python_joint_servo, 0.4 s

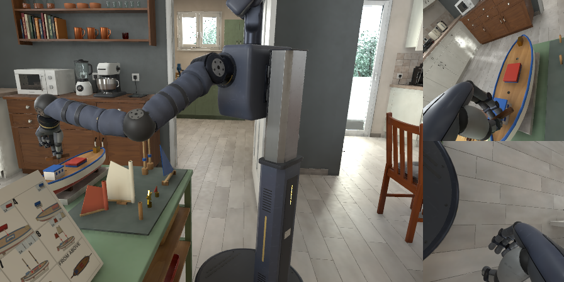R joints -14 9 -1 36 -1 -20 2, 88 -339 417, -56 -15 -81, 83 -6 -56, 31, tips 15 24 124, 21 70 125, 4 70 125, -12 70 122, -28 73 110. L joints -14 62 33 77 84 -70 -40, 420 635 951, 1 -3 -100, -98 19 -2, 3, tips 15 -36 125, 24 -54 126, 6 -55 126, -11 -42 56, -22 -42 51. Torso joints 748. Base. Camera -662 956 1286, 67 -69 -27, -72 -70 1
right.servo_j([-0.242, 0.163, -0.017, 0.634, -0.020, -0.345, 0.035])
right.gripper.move(0.031)
right.move_thumb(0.015, 0.024, 0.124)
right.move_index(0.021, 0.070, 0.125)
right.move_middle(0.004, 0.070, 0.125)
right.move_ring(-0.012, 0.070, 0.122)
right.move_little(-0.028, 0.073, 0.110)
left.servo_j([-0.237, 1.077, 0.581, 1.352, 1.458, -1.229, -0.694])
left.gripper.move(0.003)
left.move_thumb(0.015, -0.036, 0.125)
left.move_index(0.024, -0.054, 0.126)
left.move_middle(0.006, -0.055, 0.126)
left.move_ring(-0.011, -0.042, 0.056)
left.move_little(-0.022, -0.042, 0.051)
torso.move(0.748)
base.move(0.000, 0.000, 0.000)

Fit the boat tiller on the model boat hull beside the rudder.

right.servo_j([-0.242, 0.163, -0.017, 0.634, -0.021, -0.345, 0.035])
right.move_ring(-0.012, 0.071, 0.122)
right.move_little(-0.027, 0.073, 0.110)
left.servo_j([-0.279, 1.051, 0.615, 1.385, 1.267, -1.119, -0.373])
left.gripper.move(0.000)
left.move_thumb(0.016, -0.052, 0.120)
left.move_index(0.022, -0.046, 0.123)
left.move_middle(0.005, -0.048, 0.122)
left.move_ring(-0.011, -0.043, 0.055)
left.move_little(-0.021, -0.041, 0.052)
